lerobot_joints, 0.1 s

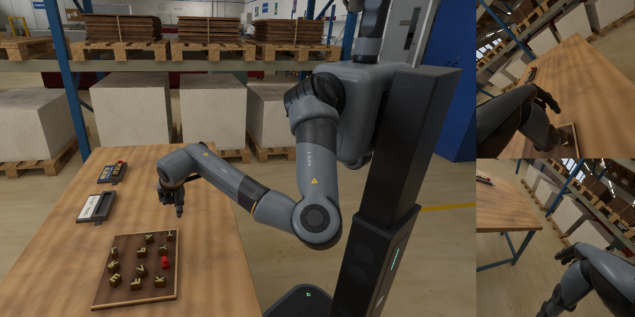R joints 2 -1 -1 144 -2 -109 0, 431 -259 1064, 0 0 -100, 100 0 0, 96, tips 17 -13 122, 29 106 123, 6 107 125, -18 107 121. L joints -41 33 30 132 62 -67 -20, 320 460 935, -1 -3 -100, -98 20 1, 19, tips 17 -22 123, 26 -70 125, 6 -44 75, -13 -40 67. Torso joints 739. Base. Camera -326 781 1445, 68 -60 -43, -65 -76 2
{"right_j1.pos": 1.8, "right_j2.pos": -1.0, "right_j3.pos": -1.2, "right_j4.pos": 143.7, "right_j5.pos": -1.9, "right_j6.pos": -108.5, "right_j7.pos": 0.2, "right_grip.pos": 100, "right_thumb_x.pos": 16.8, "right_thumb_y.pos": -12.7, "right_thumb_z.pos": 121.9, "right_index_x.pos": 29.1, "right_index_y.pos": 106.0, "right_index_z.pos": 123.5, "right_middle_x.pos": 5.6, "right_middle_y.pos": 107.0, "right_middle_z.pos": 124.6, "right_ring_x.pos": -18.0, "right_ring_y.pos": 106.8, "right_ring_z.pos": 121.1, "left_j1.pos": -40.9, "left_j2.pos": 33.0, "left_j3.pos": 30.0, "left_j4.pos": 131.8, "left_j5.pos": 61.7, "left_j6.pos": -66.6, "left_j7.pos": -20.2, "left_grip.pos": 19, "left_thumb_x.pos": 17.1, "left_thumb_y.pos": -22.0, "left_thumb_z.pos": 123.4, "left_index_x.pos": 25.6, "left_index_y.pos": -70.3, "left_index_z.pos": 124.6, "left_middle_x.pos": 5.6, "left_middle_y.pos": -43.8, "left_middle_z.pos": 74.6, "left_ring_x.pos": -13.1, "left_ring_y.pos": -40.3, "left_ring_z.pos": 67.2, "t1.pos": 739.4, "forward.pos": 0.0, "left.pos": 0.0, "turn_left.pos": 0.0}

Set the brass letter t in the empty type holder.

{"right_j1.pos": 2.0, "right_j2.pos": -1.0, "right_j3.pos": -1.1, "right_j4.pos": 143.7, "right_j5.pos": -1.9, "right_j6.pos": -108.6, "right_j7.pos": 0.2, "right_grip.pos": 100, "right_thumb_x.pos": 16.8, "right_thumb_y.pos": -12.7, "right_thumb_z.pos": 121.9, "right_index_x.pos": 29.1, "right_index_y.pos": 105.9, "right_index_z.pos": 123.5, "right_middle_x.pos": 5.6, "right_middle_y.pos": 107.0, "right_middle_z.pos": 124.6, "right_ring_x.pos": -18.0, "right_ring_y.pos": 106.8, "right_ring_z.pos": 121.1, "left_j1.pos": -44.3, "left_j2.pos": 34.6, "left_j3.pos": 32.7, "left_j4.pos": 131.4, "left_j5.pos": 65.4, "left_j6.pos": -63.8, "left_j7.pos": -22.6, "left_grip.pos": 19, "left_thumb_x.pos": 17.0, "left_thumb_y.pos": -22.4, "left_thumb_z.pos": 123.4, "left_index_x.pos": 26.2, "left_index_y.pos": -70.3, "left_index_z.pos": 124.6, "left_middle_x.pos": 5.6, "left_middle_y.pos": -43.7, "left_middle_z.pos": 74.5, "left_ring_x.pos": -13.1, "left_ring_y.pos": -40.4, "left_ring_z.pos": 67.2, "t1.pos": 738.7, "forward.pos": -0.1, "left.pos": 0.0, "turn_left.pos": 0.0}
